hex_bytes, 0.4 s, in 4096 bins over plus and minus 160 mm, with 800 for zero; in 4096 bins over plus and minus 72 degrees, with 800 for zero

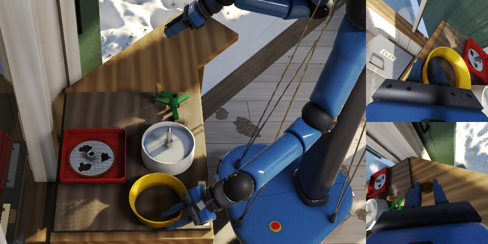R 33 1343 1515, -78 62 -11, 6 26 96, 31. L 48 1447 856, -79 60 -13, -38 -31 87, 28. Camera 1507, 4 77 64, 100 -6 0

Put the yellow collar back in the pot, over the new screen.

800800800800800800FFF7ED8008358038007FEFEA
